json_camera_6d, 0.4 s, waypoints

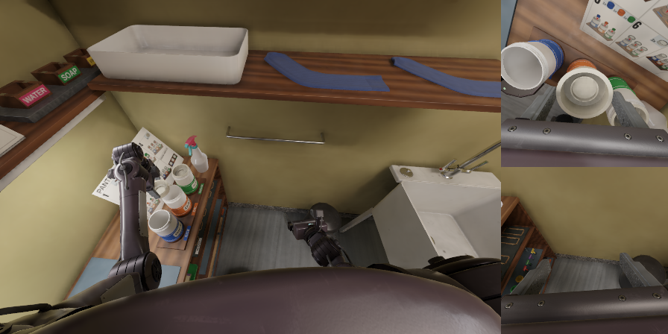R 200 195 685, -9 -25 96, 99 -10 7, 104. L -398 84 711, 0 60 80, -30 -76 57, 84. Base. Head -7 53. Camera 1650, 0 -60 -80
{"right": {"position": [0.200, 0.195, 0.685], "rotation": [-0.076, -0.964, -0.253, 0.993, -0.097, 0.073], "gripper": 0.104}, "left": {"position": [-0.398, 0.084, 0.711], "rotation": [-0.952, 0.242, -0.185, -0.305, -0.760, 0.574], "gripper": 0.084}, "base": [0.000, 0.000, 0.000], "head": [-0.120, 0.919]}

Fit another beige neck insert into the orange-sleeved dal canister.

{"right": {"position": [0.199, 0.195, 0.685], "rotation": [-0.076, -0.965, -0.252, 0.993, -0.097, 0.072], "gripper": 0.104}, "left": {"position": [-0.371, 0.083, 0.718], "rotation": [-0.952, 0.242, -0.185, -0.305, -0.760, 0.575], "gripper": 0.081}, "base": [0.000, 0.000, 0.000], "head": [-0.119, 0.919]}
